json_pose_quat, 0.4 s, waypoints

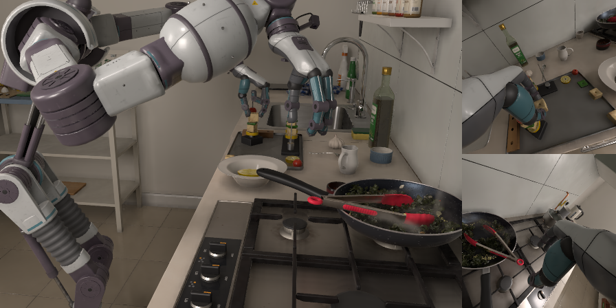R 627 -655 269, -3 -1 -100, 25 -97 1, 76, tips 21 10 153, 30 106 155, 5 106 155. L 662 15 130, -4 -17 -98, -97 22 0, 11, tips 22 -37 153, 23 -81 155, 9 -55 79. Base. Camera 355 -1470 480, 14 94 -32, 99 -15 0
{"right": {"position": [0.627, -0.655, 0.269], "rotation": [0.006, 0.992, 0.124, -0.015], "gripper": 0.076, "thumb": [0.021, 0.010, 0.153], "index": [0.030, 0.106, 0.155], "middle": [0.005, 0.106, 0.155]}, "left": {"position": [0.662, 0.015, 0.130], "rotation": [0.069, 0.620, -0.779, 0.055], "gripper": 0.011, "thumb": [0.022, -0.037, 0.153], "index": [0.023, -0.081, 0.155], "middle": [0.009, -0.055, 0.079]}, "base": [0.000, 0.000, 0.000]}

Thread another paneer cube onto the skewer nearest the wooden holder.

{"right": {"position": [0.627, -0.656, 0.269], "thumb": [0.022, 0.010, 0.153], "index": [0.030, 0.107, 0.155]}, "left": {"position": [0.751, 0.050, 0.177], "rotation": [0.073, 0.582, -0.808, 0.053], "gripper": 0.000, "thumb": [0.023, -0.046, 0.151], "index": [0.024, -0.073, 0.153]}}
